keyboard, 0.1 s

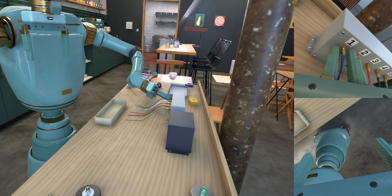R -304 94 599, 0 100 0, -50 0 -87, 110. L 132 334 904, 87 33 -36, -16 -51 -85, 15. Base. Camera 1255, 2 35 94, 100 -5 0

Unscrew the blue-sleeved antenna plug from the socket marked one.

L> r1 w1 i12 l2
